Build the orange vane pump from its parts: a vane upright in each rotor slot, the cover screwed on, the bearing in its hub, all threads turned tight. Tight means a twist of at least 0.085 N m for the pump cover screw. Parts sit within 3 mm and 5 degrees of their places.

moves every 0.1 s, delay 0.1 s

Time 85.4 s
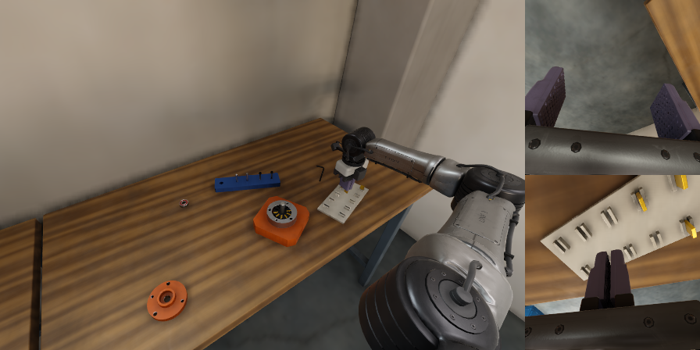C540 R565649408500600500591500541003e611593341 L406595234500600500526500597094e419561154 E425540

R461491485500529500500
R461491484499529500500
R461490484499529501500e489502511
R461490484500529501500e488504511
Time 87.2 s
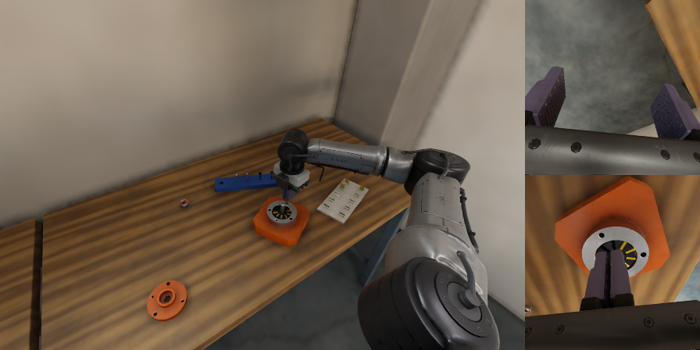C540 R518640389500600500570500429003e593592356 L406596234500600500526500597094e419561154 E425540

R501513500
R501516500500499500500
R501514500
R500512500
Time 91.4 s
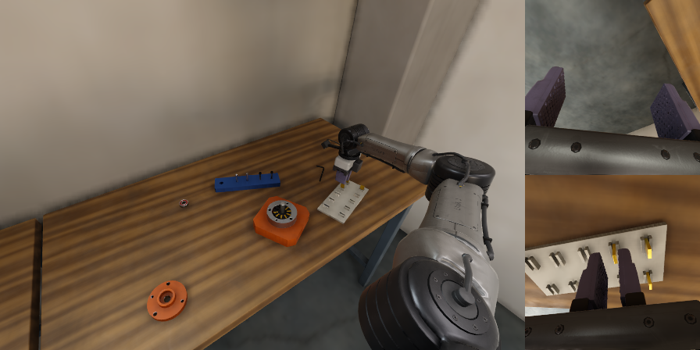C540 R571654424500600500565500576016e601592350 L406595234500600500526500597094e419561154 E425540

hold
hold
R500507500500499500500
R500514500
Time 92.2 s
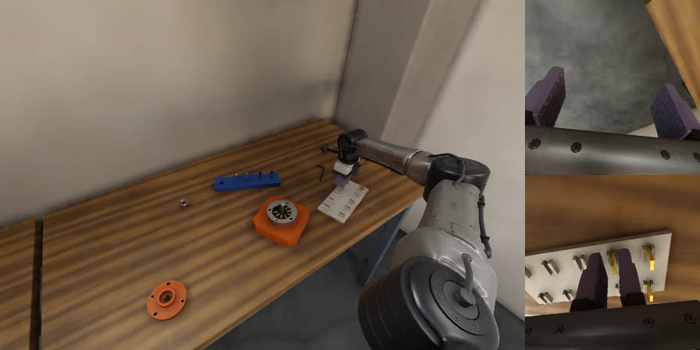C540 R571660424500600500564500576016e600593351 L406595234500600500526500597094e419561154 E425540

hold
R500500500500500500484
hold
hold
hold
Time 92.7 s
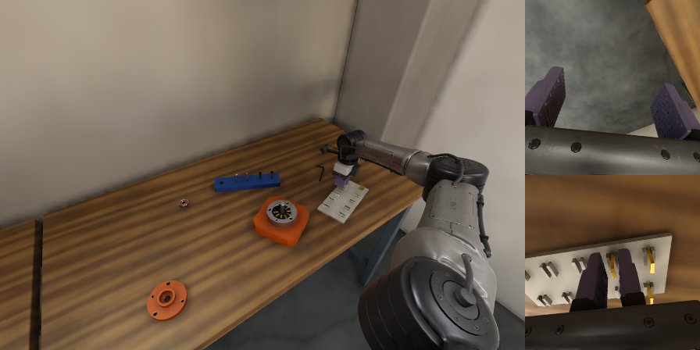C540 R571660424500600500564500576016e600593351 L406595234500600500526500597094e419561154 E425540

hold
hold
hold
hold
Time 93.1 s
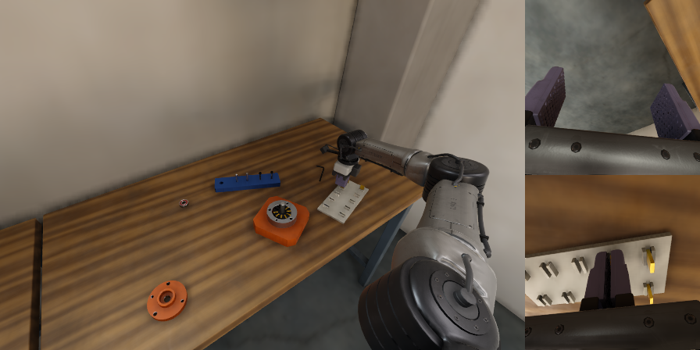C540 R571660424500600500564500576003e600593351 L406595234500600500526500597094e419561154 E425540

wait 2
R500492500
R498484499500501500500
R490479494500505500500e505496497
R480480488500511500500e506497495
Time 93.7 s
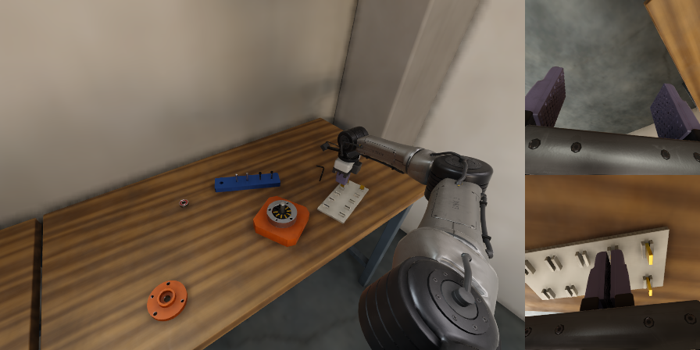C540 R570655423500600500567500575003e601591350 L406595234500600500526500597094e419561154 E425540

R466482480500518500500e504497497
R457485474499523500500e502498498
R452486472499525500500
R452486471500526500500
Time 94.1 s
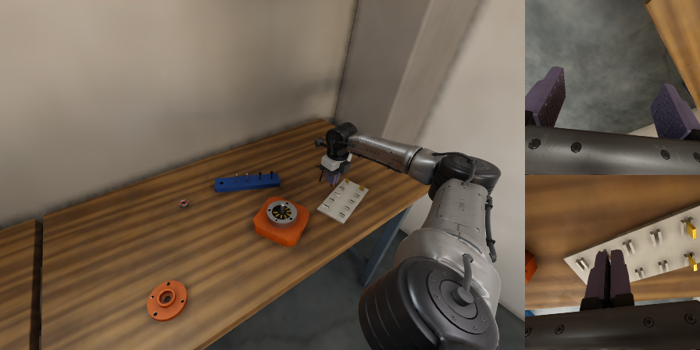C540 R554648414500600500585500552003e602591349 L406596234500600500526500597094e419561154 E425540

R451486471500526500500
R451487471500526501500e489501509
R450487471499526501500e486502511
R451487471499526500500e483501513
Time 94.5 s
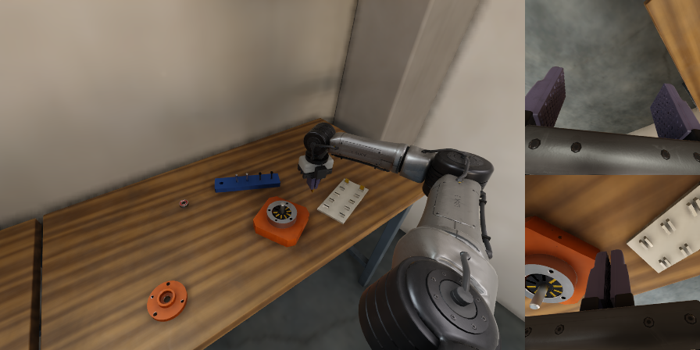C540 R534642402500600500599500517003e599590353 L406596234500600500526500597094e419561154 E425540

R453488472499525500500
R457491474500524500500
R468498481500518500500
R481505488500510500500
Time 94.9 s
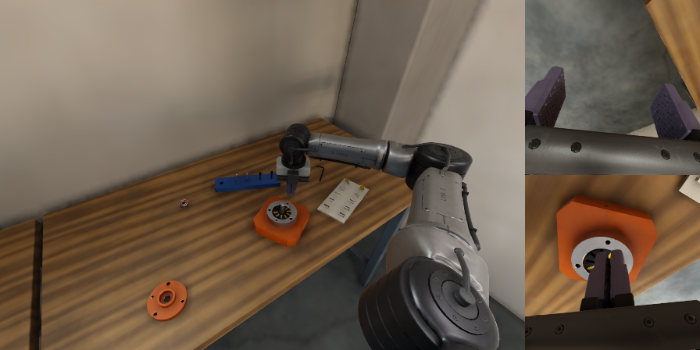C540 R517639392500600500599500485003e591588358 L406595234500600500526500597094e419561154 E425540

R492505495499505501500
hold
R500500500500500500500
hold
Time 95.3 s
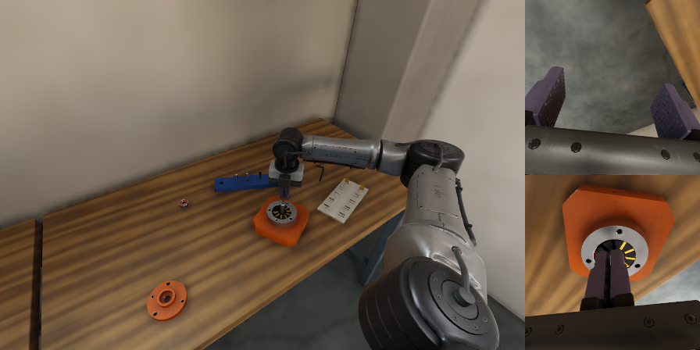C540 R514640390500600500598500481003e590588359 L406595234500600500526500597094e419561154 E425540

hold
R500507500500501500500
R500513500500502500500
R501516500500502500500e499504500
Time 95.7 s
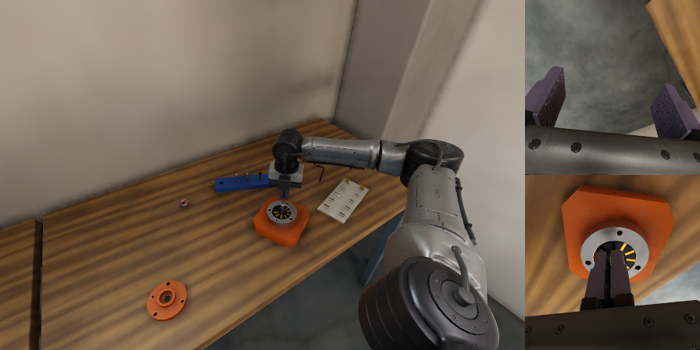C540 R514643390500600500598500480003e589588359 L406595234500600500526500597094e419561154 E425540

R501514500500502500500
R500512501
R500511501500500500500
R499512501500498500500
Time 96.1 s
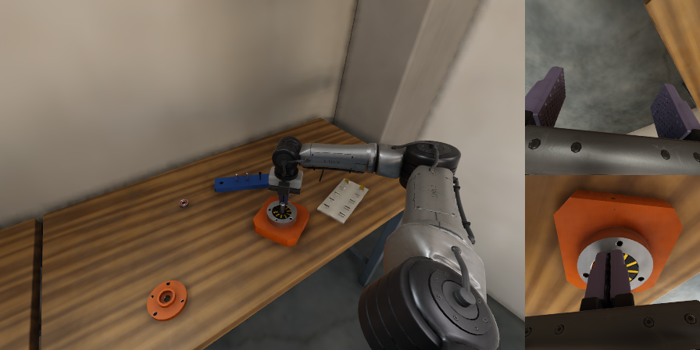C540 R515648391500600500598500479003e589589360 L406595234500600500526500597094e419561154 E425540

R499513500500496500500
R499509500500496500500
hold
R500500500
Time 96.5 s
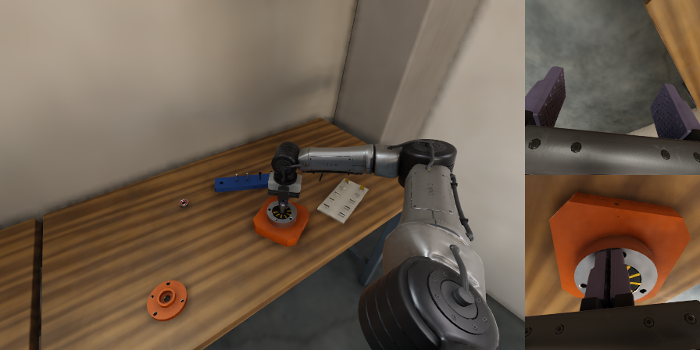C540 R514652391500600500599500483003e588588360 L406595234500600500526500597094e419561154 E425540

hold
R500500500500500500510
hold
hold
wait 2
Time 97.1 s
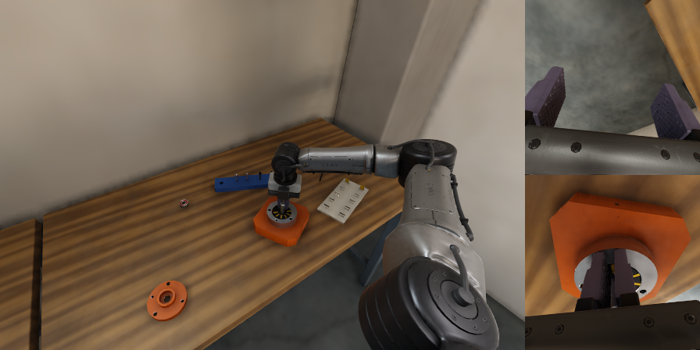C540 R514652391500600500599500483013e588588360 L406595234500600500526500597094e419561154 E425540

hold
R500493500
R502487500
R509485503500497500500
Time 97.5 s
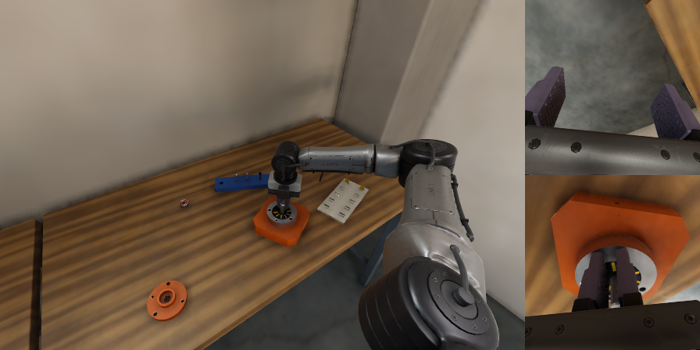C540 R514649391500600500599500483013e588588360 L406595234500600500526500597094e419561154 E425540

R518489508500493500500
R531496513500488500500e519506487
R541501517500484500500e525507482
R546504519500482500500e524505482
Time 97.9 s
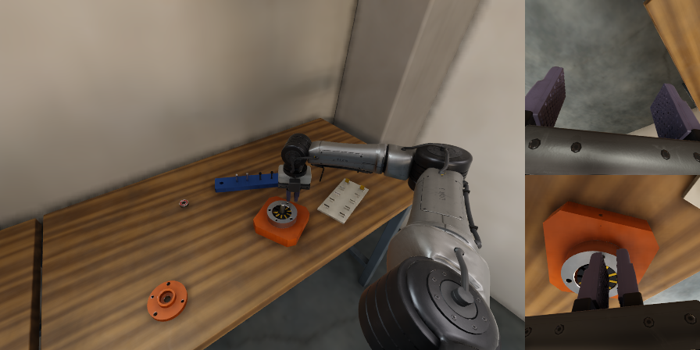C540 R526647395500600500600500498013e596590355 L406595234500600500526500597094e419561154 E425540

R546506520500481500500e521503483
R546506520500481500500
R546505520500481500500
R546506519500481500500
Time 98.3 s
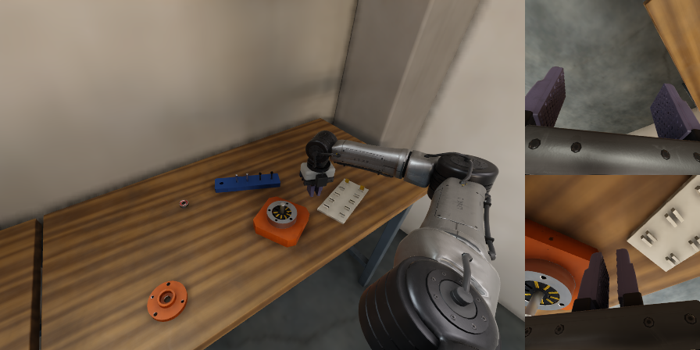C540 R545649403500600499597500525013e604590348 L406596234500600500526500597094e419562154 E425540

R546506520501482500503e511502490
R545506520501482500500e510503490
R545505519500481500500e507502493
R546505519500481500500e505501495
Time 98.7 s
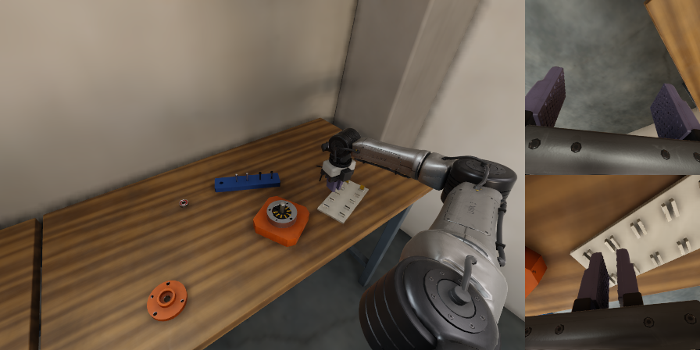C540 R564651412500600500587501550013e608590344 L406595234500600500526500597094e419561154 E425540

R546506520500482500500e503501496
R545506519501482500500e501500500
R542505518501482499500e499501501
R535504515500485499500e497504502
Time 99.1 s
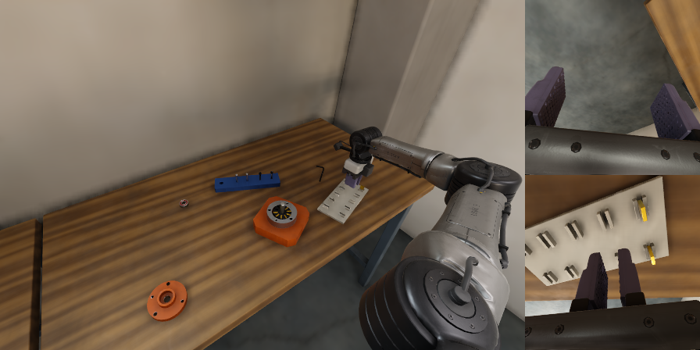C540 R582654419500600500571500570016e608591344 L406595234500600500526500597094e419561154 E425540

R524503510500490500500e497502503
R512502505500495500500
hold
hold
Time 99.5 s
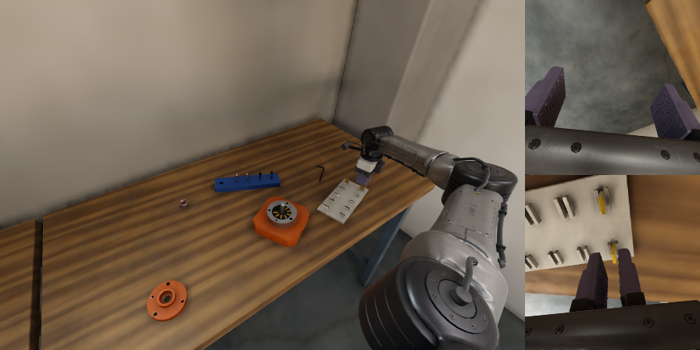C540 R589655422500600500564501576016e607591345 L406596234500600500526500597094e419561154 E425540

hold
hold
R500507500
R500513501
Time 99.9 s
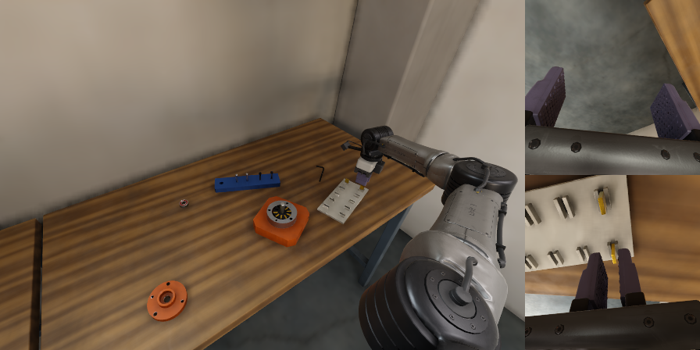C540 R589656422500600500565500576016e607592345 L406596234500600500526500597094e419561154 E425540

R499514501
R499511500
R500506500
hold
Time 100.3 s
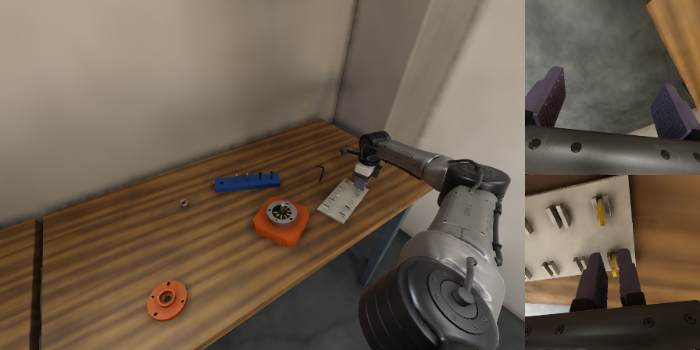C540 R589660422500600500565500576016e606593345 L406596234500600500526500597094e419561154 E425540

hold
R500500500501500500484
hold
hold
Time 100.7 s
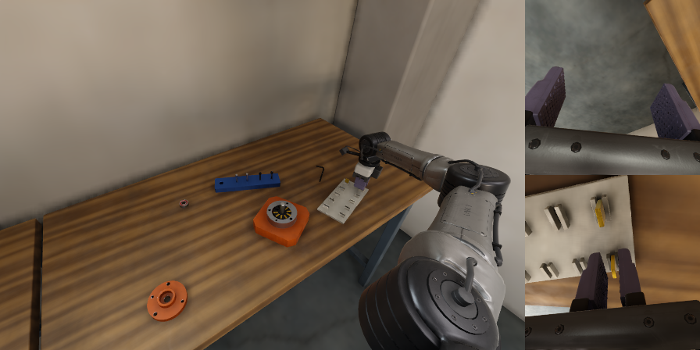C540 R589660422500600500565500576016e607593345 L406596234500600500526500597094e419561154 E425540

hold
hold
hold
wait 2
R500492500
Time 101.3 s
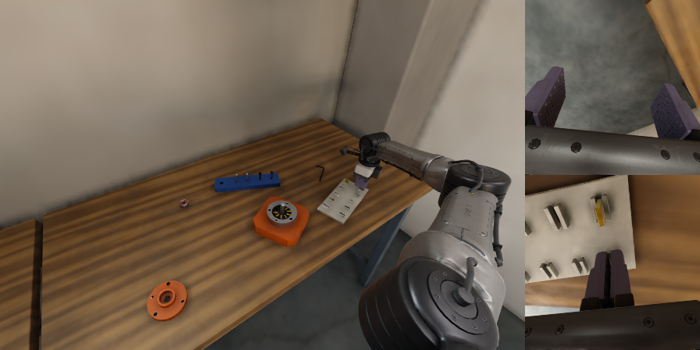C540 R589660422500600500565500576003e607593345 L406596234500600500526500597094e419561154 E425540

R498483499
R491480496499502500500e504494497
R480482492499504500500
R465485486500505500500
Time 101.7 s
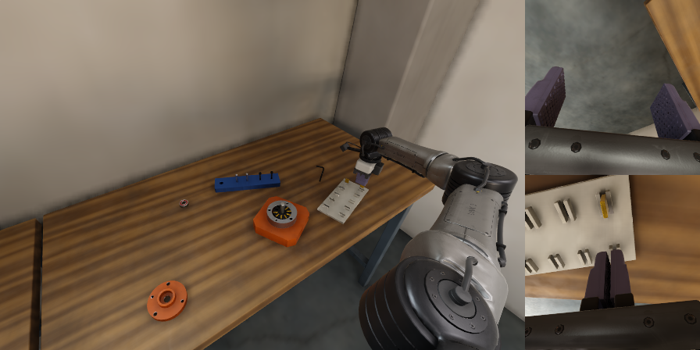C540 R586654421500600500566500575003e608591344 L406596234500600500526500597094e419561154 E425540

R455487482500506500500
R451489480500507500500e499497502
R450490480500508500500e497500503
R449490479500508501500e495500505
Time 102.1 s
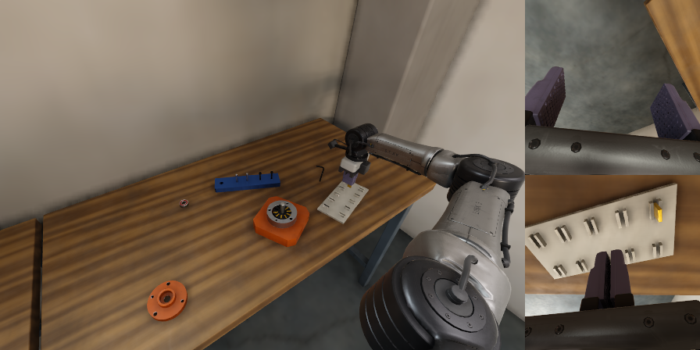C540 R569649414501600501573499569003e608589344 L406595234500600500526500597094e419561154 E425540

R449490479499508501500e491499509
R449490480499508500500e488497512
R449490480500508500500e485499514
R449490480500508500500
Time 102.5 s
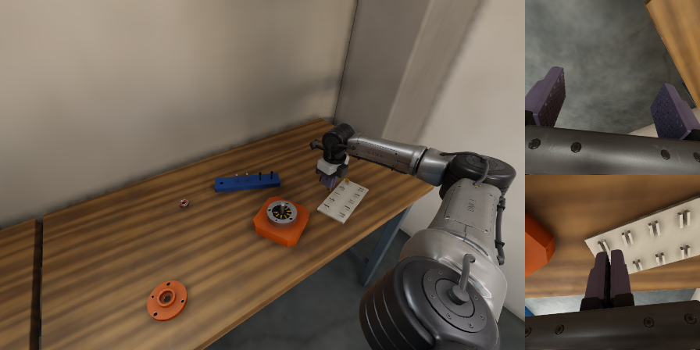C540 R548645405500600500580499560003e604588349 L406596234500600500526500597094e419561154 E425540

R450490479500508501500
R451491479499508500500
R451490480499507500500e476499518
R452492481500507500500
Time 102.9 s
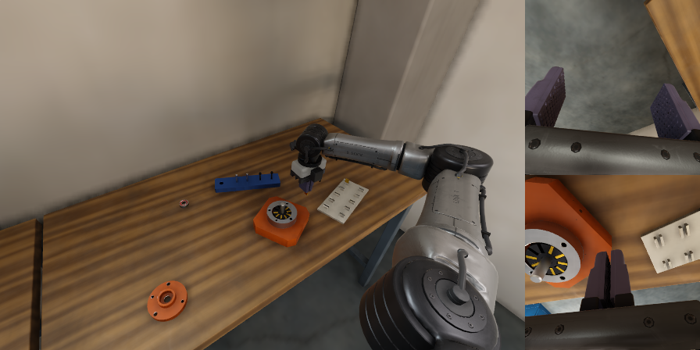C540 R527641397501600500586500550003e595587356 L406596234500600500526500597094e419561154 E425540

R456495482500507500500
R468501487500505500500
R481505493500503501500
R492505497
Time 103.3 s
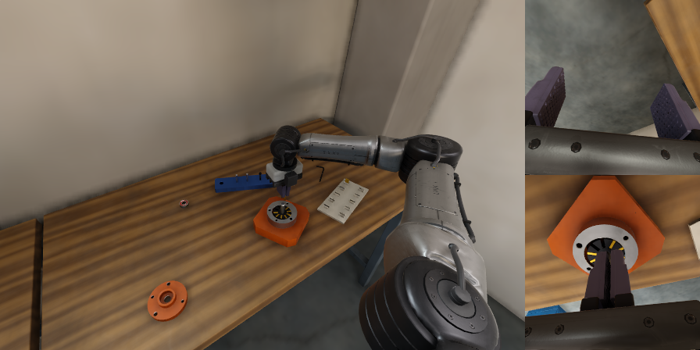C540 R511640391501600500590499543003e586585361 L406596234500600500526500597094e419562154 E425540

hold
hold
hold
R500507500
R500513500500501500500
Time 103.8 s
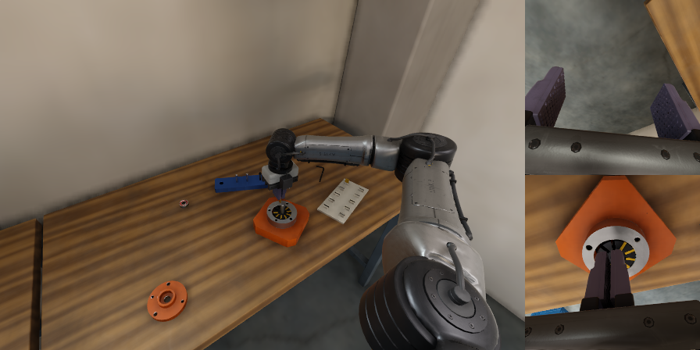C540 R510641390500600500590500543003e586585362 L406596234500600500526500597094e419562154 E425540

R500516500
R500514500
R500512500e498502501
R500511500e498502501
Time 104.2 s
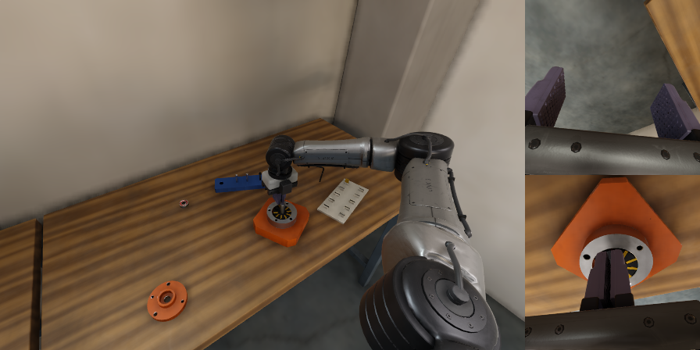C540 R510647390500600500591500542003e585585362 L406596234500600500526500597094e419562154 E425540

R500512500e498501501
R500513500e498500501
R500509500e498500501
Re500500500
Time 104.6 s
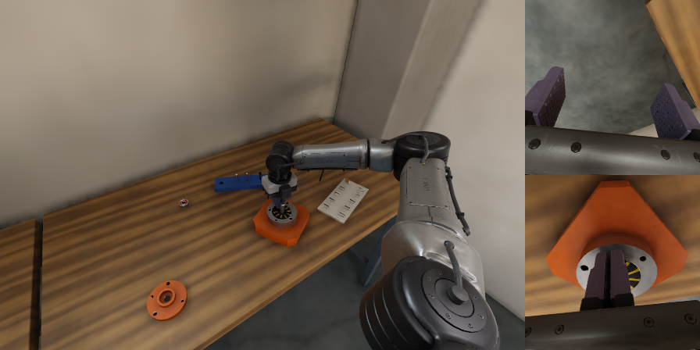C540 R510652390500600500591500542003e584585363 L406595234500600500526500597094e419561154 E425540

hold
hold
R500500500500500500510
hold
hold
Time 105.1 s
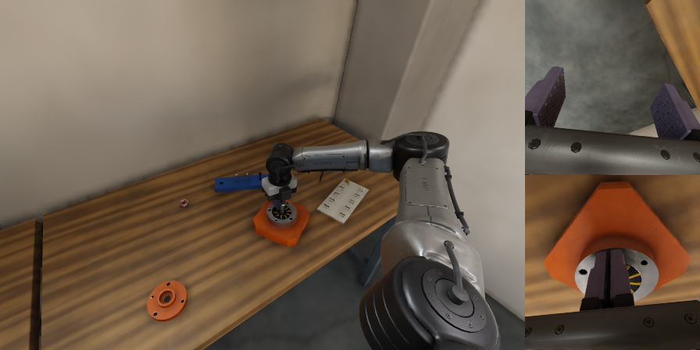C540 R510652390500600500591500542003e584585363 L406596234500600500526500597094e419561154 E425540

hold
hold
hold
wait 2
R501488501
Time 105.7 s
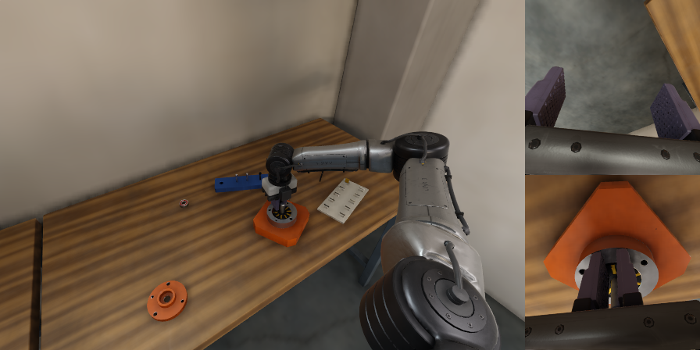C540 R510652390500600500591500542013e584585363 L406596234500600500526500597094e419561154 E425540

R502477502500500500503
R507470505500499500500
R514472509500497499500e512504493
R527485516500495499500
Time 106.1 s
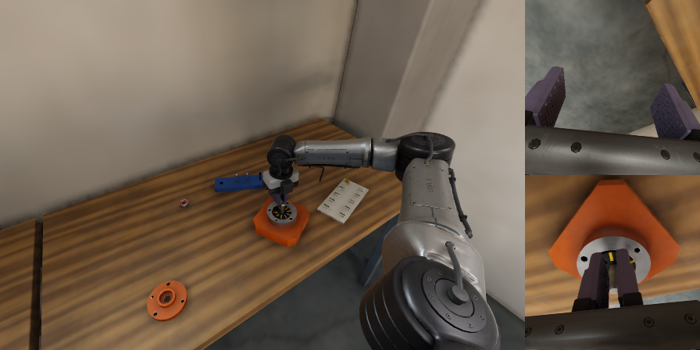C540 R512643391500600500590500543015e588585361 L406595234500600500526500597094e419561154 E425540

R538499523499493500500
R546509528499492500500
R548511530500491500500e520504486
R549512530501491500500e516506488
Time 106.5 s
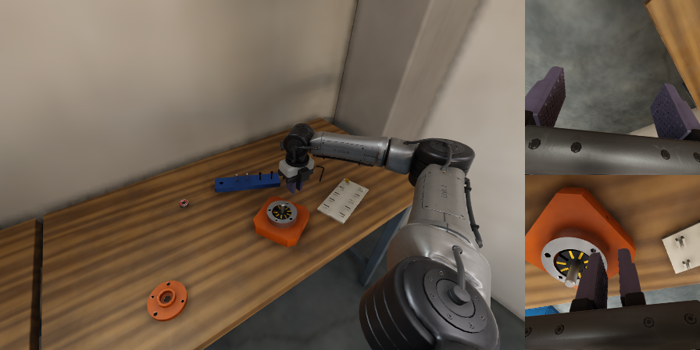C540 R528642401500600499586500552016e596586355 L406596234500600500526500597094e419562154 E425540

R549512530501491500500e513505490
R549512531500491500500e509501493
R549513531500491500500e506502495
R549512531500491500500e502503498
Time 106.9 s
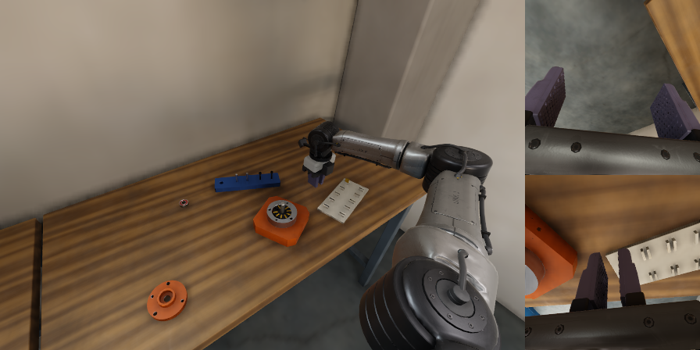C540 R548647414500600499578501562016e600588352 L406595234500600500526500597094e419561154 E425540

R549512530501491499500e499502501
R548512530501491499500e495504504
R546511529501491500500e493504505
R537509524501493500500e491505507
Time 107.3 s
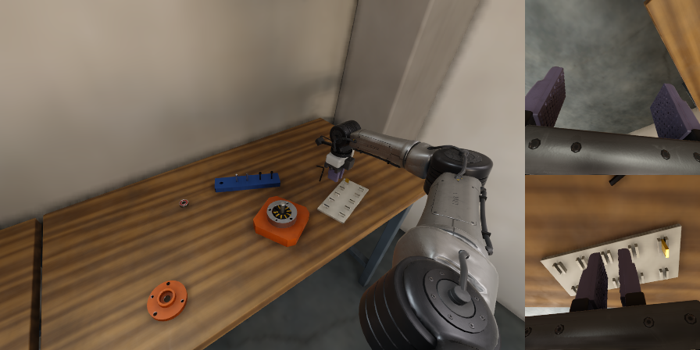C540 R568653426500600499570500572016e599589353 L406596234500600500526500597094e419561154 E425540

R526507517501495500500
R512503509
R503501503500499499500
hold
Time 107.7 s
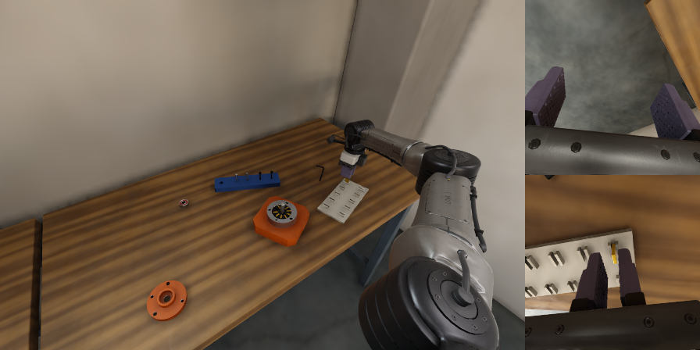C540 R578654432499600500565500576016e596590354 L406595234500600500526500597094e419561154 E425540

hold
R500507500
R500513500
R500514500
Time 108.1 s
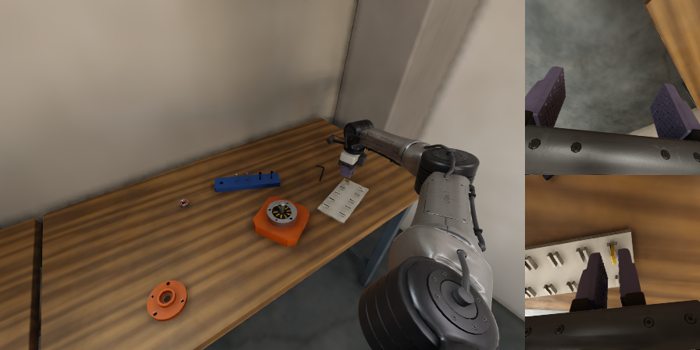C540 R577656432500600500565500576016e595591355 L406595234500600500526500597094e419561154 E425540

R500510500
R500506500500499500500
hold
hold
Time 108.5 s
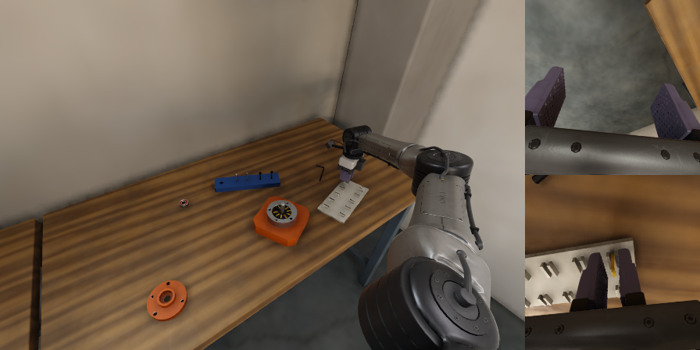C540 R577660432500600500564500577016e595592355 L406595234500600500526500597094e419561154 E425540

R500500500500500500484
hold
hold
hold
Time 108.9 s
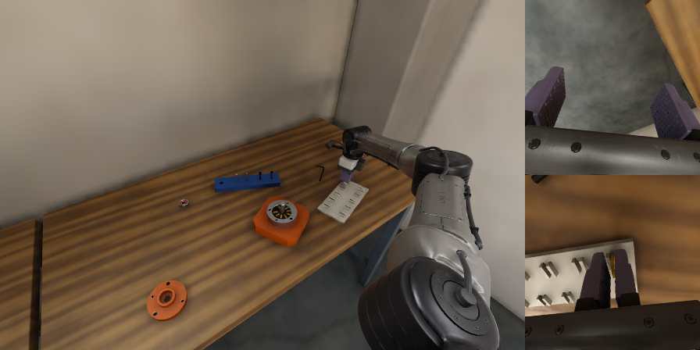C540 R577660432500600500564500577003e595592355 L406595234500600500526500597094e419561154 E425540

hold
hold
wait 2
R500491500
R498483499
